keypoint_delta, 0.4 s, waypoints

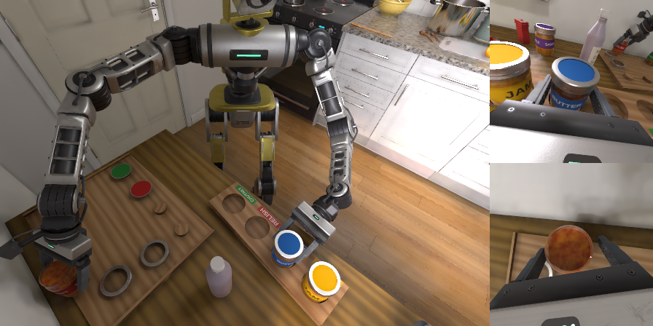R -403 610 157, -19 87 -46, -93 0 38, 98. L 135 605 230, -73 26 -63, -65 -1 76, 69. Base. Camera 674, 3 76 65, 100 -4 0

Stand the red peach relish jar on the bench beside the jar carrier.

R499504498500499500501499500 L500500501505500493494500506 B500500500
